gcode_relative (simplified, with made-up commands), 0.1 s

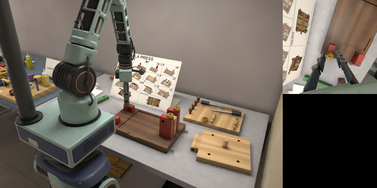R 392 56 938, 0 0 -100, -82 -57 0, 38. Base. Camera -441 -556 1500, 75 47 -45, 53 -85 0

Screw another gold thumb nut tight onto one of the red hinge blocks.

G91 G1 X0.2 Y0.3 Z0.1 A0.0 B0.0 C-0.4 S38.1
